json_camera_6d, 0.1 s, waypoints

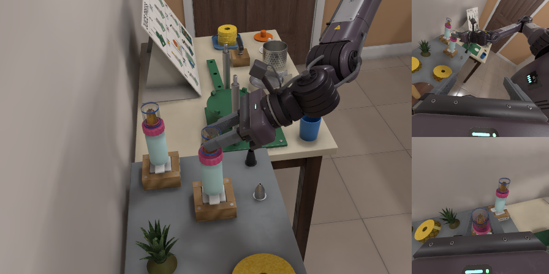R 12 0 764, -84 36 39, 7 -65 76, 36. L 265 71 379, -6 -18 98, 83 -55 -4, 110. Camera 1497, -6 -76 -65
{"right": {"position": [0.012, 0.000, 0.764], "rotation": [-0.531, -0.666, -0.523, 0.072, -0.651, 0.756], "gripper": 0.036}, "left": {"position": [0.265, 0.071, 0.379], "rotation": [-0.547, -0.817, -0.182, 0.835, -0.549, -0.045], "gripper": 0.110}}

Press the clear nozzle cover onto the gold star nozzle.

{"right": {"position": [0.009, 0.003, 0.765], "rotation": [-0.588, -0.641, -0.494, 0.064, -0.645, 0.761], "gripper": 0.025}, "left": {"position": [0.265, 0.071, 0.379], "rotation": [-0.546, -0.817, -0.183, 0.835, -0.548, -0.045], "gripper": 0.110}}
